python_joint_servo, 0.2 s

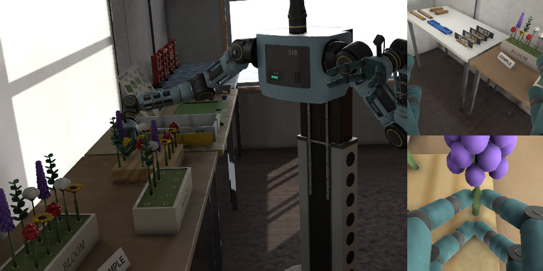R joints 3 53 14 59 102 -74 6, 478 -526 93, 58 51 -63, 66 -75 0, 3, tips 19 -8 130, 19 11 131, -19 4 131, -19 -6 130. L joints -12 30 71 141 -98 81 -92, 376 427 437, 96 -14 -23, -11 -99 13, 112, tips 19 66 131, 19 -66 131, -19 -66 131, -19 66 131. Torso joints 770. Base. Camera 1567 1211 752, -63 -72 -29, -74 67 -8
right.servo_j([0.051, 0.931, 0.237, 1.033, 1.772, -1.283, 0.101])
right.gripper.move(0.003)
right.move_thumb(0.019, -0.008, 0.130)
right.move_index(0.019, 0.011, 0.131)
right.move_middle(-0.019, 0.004, 0.131)
right.move_ring(-0.019, -0.006, 0.130)
left.servo_j([-0.207, 0.528, 1.231, 2.469, -1.703, 1.405, -1.611])
left.gripper.move(0.112)
left.move_thumb(0.019, 0.066, 0.131)
left.move_index(0.019, -0.066, 0.131)
left.move_middle(-0.019, -0.066, 0.131)
left.move_ring(-0.019, 0.066, 0.131)
torso.move(0.770)
base.move(0.000, 0.000, 0.000)

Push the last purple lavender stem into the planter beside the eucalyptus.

right.servo_j([0.019, 0.952, 0.266, 1.086, 1.780, -1.291, 0.145])
right.gripper.move(0.000)
right.move_thumb(0.019, 0.007, 0.123)
right.move_index(0.019, -0.014, 0.117)
right.move_middle(-0.019, -0.019, 0.116)
right.move_ring(-0.019, 0.015, 0.118)
